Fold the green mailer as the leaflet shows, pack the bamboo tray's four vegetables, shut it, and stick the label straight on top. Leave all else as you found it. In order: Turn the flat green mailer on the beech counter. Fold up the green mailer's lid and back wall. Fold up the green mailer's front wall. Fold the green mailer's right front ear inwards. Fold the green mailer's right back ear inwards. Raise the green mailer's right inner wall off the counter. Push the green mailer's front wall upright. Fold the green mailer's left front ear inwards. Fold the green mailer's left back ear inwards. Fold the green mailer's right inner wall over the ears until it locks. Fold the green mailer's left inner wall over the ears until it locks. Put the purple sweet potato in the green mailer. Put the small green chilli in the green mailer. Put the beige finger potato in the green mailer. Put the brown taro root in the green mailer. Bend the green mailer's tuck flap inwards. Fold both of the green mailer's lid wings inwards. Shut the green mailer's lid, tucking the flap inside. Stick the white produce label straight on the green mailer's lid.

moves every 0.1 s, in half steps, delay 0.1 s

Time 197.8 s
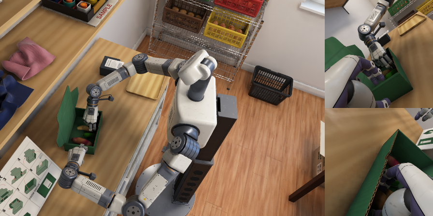C552 R461875488501600500496500400037t515518624i524570625m506570626r490543556l478542551e521810562 L458848424502590544494544410034t515478624i523429625m506428626r490460566l479461559e527821353

R502432501t500496500m500507500r500499504l500499503
R502398499499504502500t499500500i500504500r500497504l501498506
R503384497498510501500t500502500r500499506
R505386491493526504500r500499503l500500503e508454539
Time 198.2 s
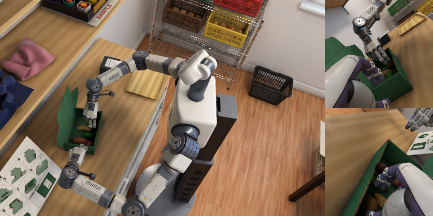C552 R462858488500600499493499400046t515516624i524577625m506577626r490540561l479540556e521804567 L458848424503590544494544410034t515478624i523429625m506428626r490460566l479461559e527821353

R502398486486542507500r500500502l500500502
R500414484483552508500r500500502l500500502
R501424482481554507500l501499502
R501430480481556507500r500500502
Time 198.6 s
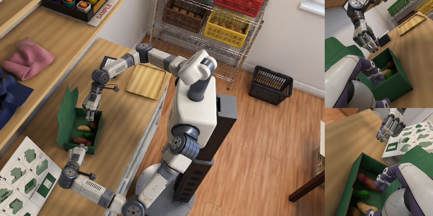C552 R462840485493599491463489408045t515517624i524577625m506577626r490540564l478539559e525797574 L458848424503590544494544410034t515478624i523429625m506428626r490460566l479461559e527821353

R501430480481556509500r500500502
R499430479481556509500
R501434480481554507500
R500456485486536505500
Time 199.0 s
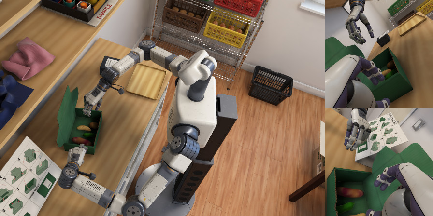C552 R462827481483597483433476429045t515517624i524577625m506577626r490540566l479539559e527797577 L458848424502590544494544410034t515478624i523429625m506428626r490460566l479461559e527821353

hold
R498498499
hold
hold
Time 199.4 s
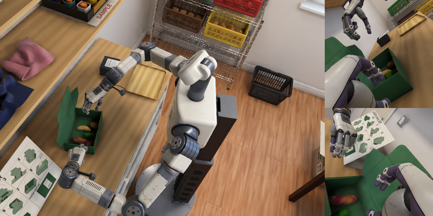C552 R461824480480596481429473435045t515517624i524577625m506577626r490540566l479539559e527798577 L458848424503590544494544410034t515478624i523429625m506428626r490460566l479461559e527821353

hold
R491476494498522506500t500505500i500495500m500494500 L495514526504500499500
R481450487496542514500 L490528551507498498500
R474430481493554517500t500505500i500495500 L488538569509498498500
R470428482493556519500t500508499i499496500m500496499r500500499 L487540565508498500500e489522542
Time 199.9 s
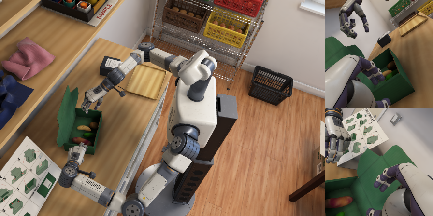C552 R459818478472595484421468448037t515521625i524573625m506572626r490540566l479539559e523800572 L457851431503589546495546412034t515478624i523429625m506428626r490460566l479461559e525825359

R468430481493556519500t499500500i499500500m500499499r499500500 L492538545508498500500
R464430480493556517500t500499500i500501500 L496534524
R451438483494550513500i501501500m500501500r500500501e438486421 L498532506
R431448486497542510500e443476427 L500530500
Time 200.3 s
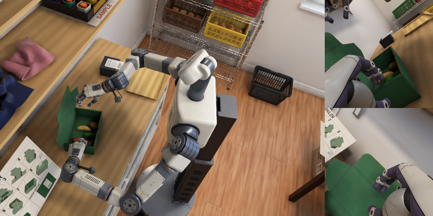C552 R452804475457590492412457482034t515522624i523572625m506570625r490540566l479539559e513800558 L455858439503587550496550414034t515478624i523429625m506428626r490460566l479461559e524828364

R413464493499532504500e453472438 L500522500
R405478497500522500500e463476446 Lm500501500
R408492502501516498500e473480455
R423506502501512498500e481488464 Li501500500m500503500
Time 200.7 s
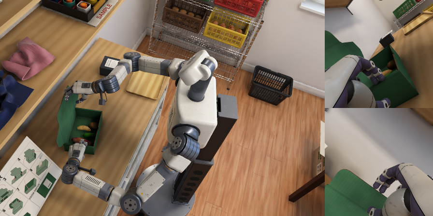C552 R436798474455589500411455501034t515522624i524572625m506571625r490540566l479539559e505795547 L455860439502586551496551414035t515478624i523429625m506427625r490460566l479461559e524828364

R452528502500508500500
R479546501
R496540501 Lm499504500
Li500500501
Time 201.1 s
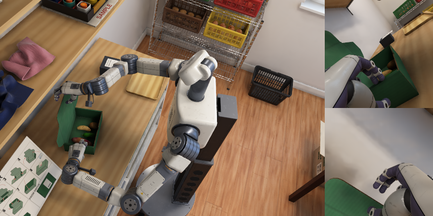C552 R428803474455589503411455505034t515522624i524572625m506571625r490540566l479539559e505798544 L455860439502586551496551414035t515478624i524429625m507427625r490460566l479461559e524828365

hold
Lm500504501
hold
hold
Lm500505500
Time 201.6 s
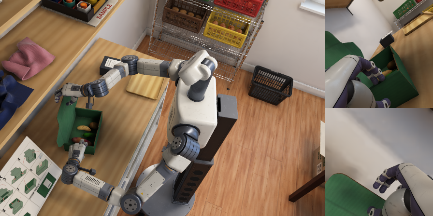C552 R428804474455589502411455505034t515522624i524572625m506571625r490540566l479539559e505798544 L455860439502586551496551414035t515478624i524429626m506428625r490460566l479461559e524828365

R495502503
hold
hold
hold
R496510499t500505500i500495500m500496500 Li500500499m499505500
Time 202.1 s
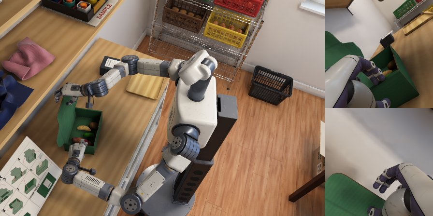C552 R427804474455589502411455505034t515522624i524572625m506571625r490540566l479539559e505798544 L455860439502586551496551414035t515478624i524428626m507428625r490460566l479461559e524828365

R496516499
R496518499501500498500t500505500i500495500m500495500
R498516499t500504500i500495500m500495500
R498512499t500504500i500495500m500496500
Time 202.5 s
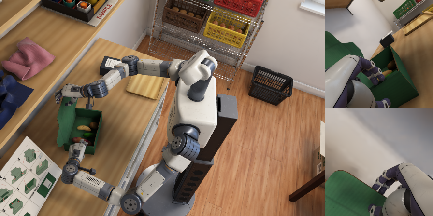C552 R427807474456590503411455505023t515527624i524566625m506565625r490540566l479539559e505799544 L455860439502586551496551414035t515478624i524429625m506428625r490460566l479461559e524828365

Rt500504500i499495500m500495500
Rt500504500i499495500m500495500
Rt500504500i500495500m500495500
Rt499504500i500495500m500495500
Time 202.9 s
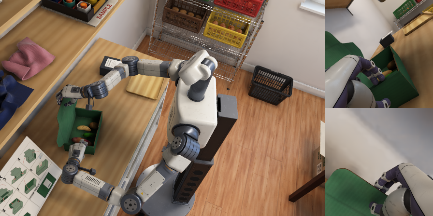C552 R428807474456590503411455505012t516532624i523559626m506559625r490540566l479539559e505800544 L455860439502586551496551414035t515478624i524429625m506428625r490460566l479461559e524828365

Rt499504500i500495500m500495500
Rt500505500i500494500m500495500
Rt500505500i500494500m500495500 Lm500505499
Rt500501500i500498500m500498500
